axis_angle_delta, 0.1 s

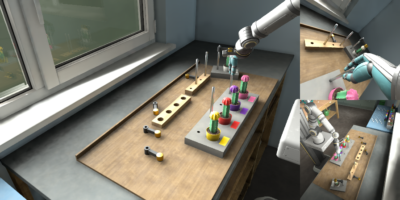R 436 -126 147, 0 0 -100, 50 -87 0, 4, tips 13 30 105, 20 49 106, 5 44 104. Base. Camera 149 877 615, 51 -69 -52, -82 -57 -5

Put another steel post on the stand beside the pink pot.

position: 0.1 0.0 1.4; gripper: 0.7; thumb: 0.0 -0.1 0.0; index: 0.0 0.1 0.0; middle: 0.0 0.2 0.0
base: 0.0 0.0 0.0
